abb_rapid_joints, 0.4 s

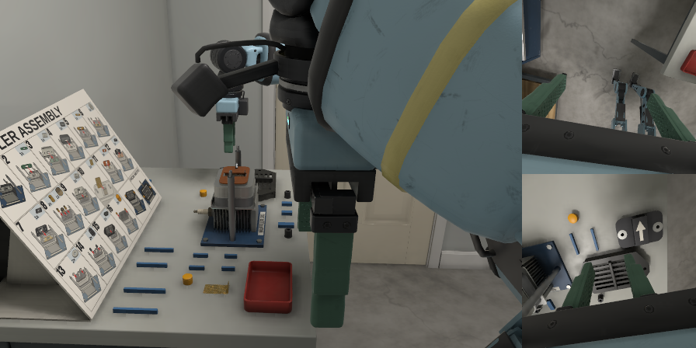R joints 114 63 -83 84 89 -95 23, 537 -451 115, 1 0 -100, -3 -100 0, 41. L joints 130 57 -71 113 -69 115 -118, 411 287 281, 0 0 -100, 0 -100 0, 110. Torso joints 418. Base. Camera 452 575 471, 1 -92 -39, -100 -1 0
T_ROB_R: MoveAbsJ [114.5,62.8,-83.1,84.3,88.7,-95.4,23.3], vmax, fine, tool0;
T_ROB_R: g_MoveTo 41.2;
T_ROB_L: MoveAbsJ [129.9,56.9,-71.1,112.8,-69.1,114.8,-118.2], vmax, fine, tool0;
T_ROB_L: g_MoveTo 110.0;
Set_torso [417.9];
Set_base [0.0,0.0,0.0];

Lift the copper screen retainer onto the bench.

T_ROB_R: MoveAbsJ [119.2,58.1,-79.9,91.9,92.3,-102.8,36.1], vmax, fine, tool0;
Set_base [-0.1,0.1,0.0];
